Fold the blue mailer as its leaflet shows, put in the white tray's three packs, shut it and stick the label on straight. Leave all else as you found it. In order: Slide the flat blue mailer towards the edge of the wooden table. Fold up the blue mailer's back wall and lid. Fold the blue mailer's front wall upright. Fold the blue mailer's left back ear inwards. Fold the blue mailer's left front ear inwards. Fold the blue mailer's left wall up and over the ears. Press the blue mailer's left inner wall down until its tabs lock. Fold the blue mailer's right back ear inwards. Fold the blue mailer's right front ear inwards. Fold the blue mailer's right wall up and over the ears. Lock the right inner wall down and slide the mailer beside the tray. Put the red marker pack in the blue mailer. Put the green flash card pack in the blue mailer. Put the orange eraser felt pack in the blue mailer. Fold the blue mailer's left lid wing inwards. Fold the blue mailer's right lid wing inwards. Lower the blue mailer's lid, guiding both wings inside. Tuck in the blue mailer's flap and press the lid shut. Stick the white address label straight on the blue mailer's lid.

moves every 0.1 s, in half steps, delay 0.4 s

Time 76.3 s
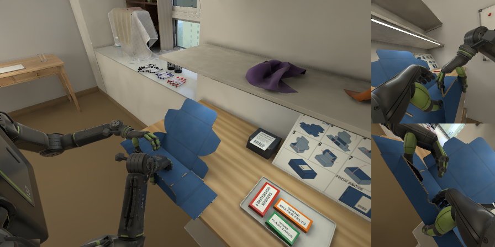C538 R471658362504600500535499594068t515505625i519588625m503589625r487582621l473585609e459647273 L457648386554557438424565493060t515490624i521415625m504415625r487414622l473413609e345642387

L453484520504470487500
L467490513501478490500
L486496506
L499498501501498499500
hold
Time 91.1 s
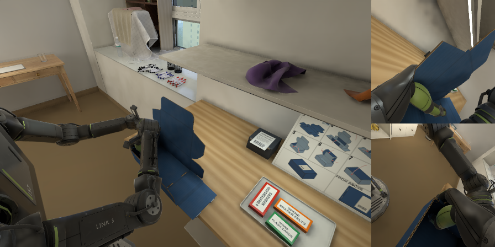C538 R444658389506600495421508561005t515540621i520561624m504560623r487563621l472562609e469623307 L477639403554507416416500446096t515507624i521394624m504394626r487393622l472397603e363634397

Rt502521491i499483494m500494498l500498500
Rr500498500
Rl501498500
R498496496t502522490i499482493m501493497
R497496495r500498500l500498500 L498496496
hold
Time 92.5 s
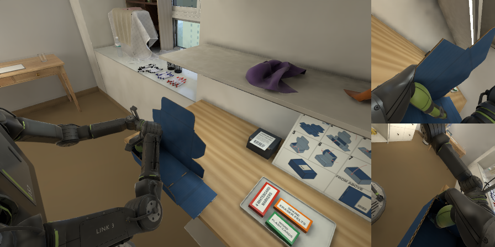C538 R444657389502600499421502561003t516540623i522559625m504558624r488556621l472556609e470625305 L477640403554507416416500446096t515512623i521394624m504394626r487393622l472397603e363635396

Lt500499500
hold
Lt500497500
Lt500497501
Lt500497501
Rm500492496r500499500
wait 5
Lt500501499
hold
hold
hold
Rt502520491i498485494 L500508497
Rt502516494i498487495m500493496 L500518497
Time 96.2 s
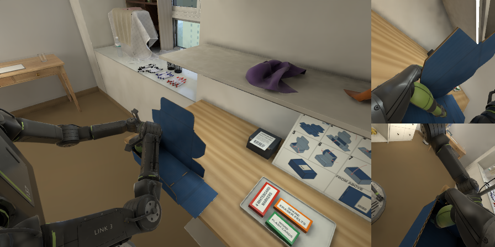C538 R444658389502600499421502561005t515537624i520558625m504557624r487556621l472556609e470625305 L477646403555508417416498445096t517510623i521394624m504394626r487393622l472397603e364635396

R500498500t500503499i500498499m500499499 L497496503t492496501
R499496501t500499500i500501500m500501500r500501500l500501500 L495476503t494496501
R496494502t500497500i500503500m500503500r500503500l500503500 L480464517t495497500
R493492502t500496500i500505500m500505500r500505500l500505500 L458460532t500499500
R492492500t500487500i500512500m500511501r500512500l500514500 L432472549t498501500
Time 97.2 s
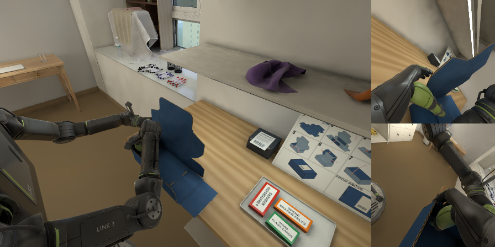C538 R443656390502600498420502561023t515528624i520567625m504565624r487565621l472566610e469625306 L466639413554507416416500446096t512508623i521394624m504394626r487393622l472397603e357633399

R516422482504506504500t500505500i501497500m500496500r500494500l500495500 L436470451559486510500t500495500i500505500m500505500r500510500
R540434458509514508500l500496500 L446470441566488511500m500505500r500505500l500503500
R567458437513522512500r500494500l500495499e547516421 L467472435569498510500t500497500i500501500m500500499r500502500
R584478422518530516500t500504500i500497500m500496500l500496499e548526390 L492476431569510510500t500492500i500503500m500502500
R590492414519534517500i500497500 L516480434566520511500t500498500i500501500m500501500r500501500
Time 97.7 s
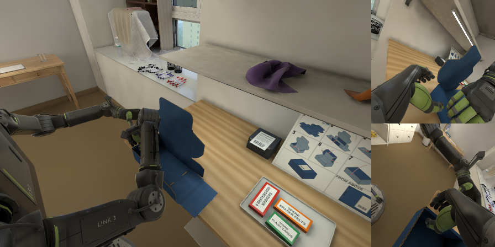C538 R443641390501600499421501561031t515523624i520570625m504570625r487570622l472573610e472620308 L442636420560531426420511441067t515494624i521413625m504412626r487411622l472410609e333626403

R590496414521534516500i500497500 L533486439563526514500t500501500m500502500
R589496416519532515500i500497500 L541490443562530515500
R590498417519530515500t500503499i499500500 L542492447562534515500
R594504425519528515500t500501500i500498500 L548496449559538515500
R600514434519524512500t501503499i500499500 L554502452555542517500t500501500
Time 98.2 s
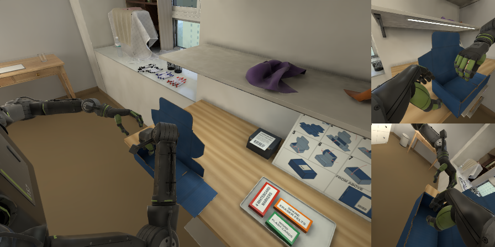C538 R463633372490598516440481578019t515530624i521565625m504563625r487563622l472566609e483624285 L439632404551575457415536462057t515487624i521416625m504414625r487415622l472413609e317607408

R605520443517520508500t501507498i500497499m500498499 L560514463546548520500
R606526450517520508500t500498500i500501500m500501500 L567524474537554522500
R607528459516518506500t500501500i500499500m499500500 L570534482528558525500
R607532467514516505500t500504499i500498500m500499500 L569548486523560526500
R600538493509512502500t501510498i500495499 L553564491517548520500
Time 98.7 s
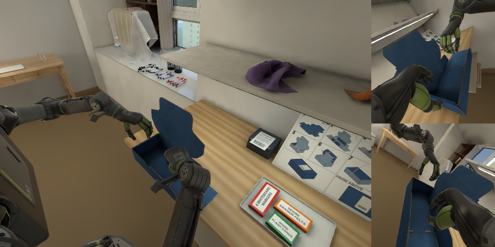C538 R489634353485592537465460585015t515533623i521563625m504563625r487563622l472565609e482630254 L451632392528596491405529514060t515490624i521416625m504415625r487415622l472413609e340611414

R587548532500508500500m500498500 L529584494509528511500
R567548560494502497500t499493502i500502501m500501501 L508582500504512504500
R547544574491500495500 L499562501
R516532569491500495500i500504501 L496540502
R483518552 L496530499
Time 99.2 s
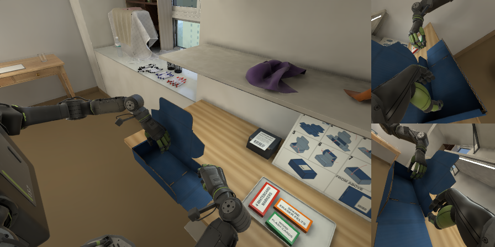C538 R519644347487585550480448583005t516540622i521559624m504561624r487563622l472565609e480631250 L468647389505600504421501562060t515490624i521416625m504415625r487415622l472413609e373609412

R472506531 L497520497
Li500499500
R496498504
Lt501498500i501498500
Li501497500
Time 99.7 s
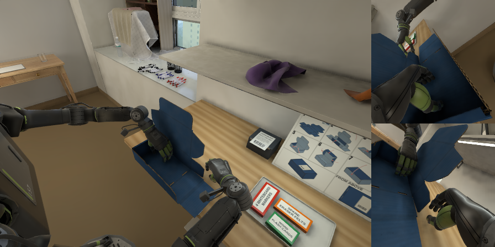C538 R525653363488588546479453586016t515532624i521563625m504563625r487563622l472565609e484627270 L468659389505600505423500564060t515492624i521417625m504416625r487415622l472413609e375615409

Lt501497500
hold
R499498501 Li501496501
Lt501497501
Lt501496501
hold
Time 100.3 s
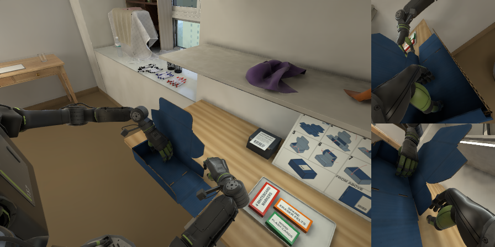C538 R524653364489588546479453586016t515532624i521563625m504563625r487563622l472565609e484628271 L469659389505600505423500564061t515492624i521417625m504416625r487415622l472413609e375615409

Li500495500
R496498499
R481498485
R461498468
R444496458 Li500495500
R430494461 Lt501496500
R420494482494502500500 Li500494500
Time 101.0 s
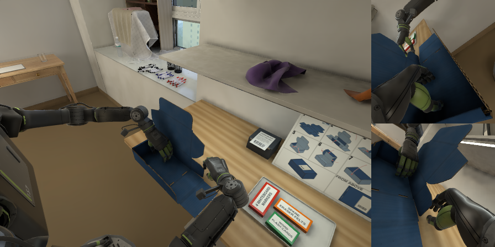C538 R523653364489588546479453586016t515532624i521563625m504563625r487563622l472565609e484628271 L468659389505600505423500564060t515491625i521417625m504416625r487415622l472413609e375615409

R417496503489506498500
R418500526486520498500
R423504541484536499500
R435504555484546499500e464534535
R449502559487548499500
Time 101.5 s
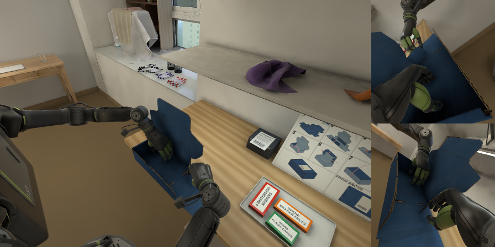C538 R506652356490590543480456587016t515532624i521563625m504563625r487563622l472565609e477635255 L468659389505600506423500564060t515491625i521417625m504416625r487415622l472413609e375615409

R469500558492544500500 Li501494500
R488500549496534502500
R499500528499518499500
R503500505 Li500494500
R509498478503486500500r501502500 Lt501497500
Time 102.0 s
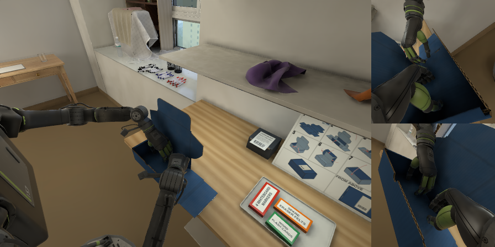C538 R489654368504595532513468594016t515532624i521563625m504562625r487563622l472565609e468642260 L468659389505600505423500564060t515491624i521416625m504416625r487415622l472413609e375615409

R519496455507468501500t500493500i500506500m500506500r501508500l500506500
R528488439519462506500t500481500i500518500m500516500r501517499l500517501
R535480434530462514500t500478500i500521500m500522500r500522499l500520501e521480422 Li500496500
R538472437542470522500m500520499r500515500l501514500e490500445
R538466443550478528500m500514499r499508500l501507499e474512466 Lt501497500
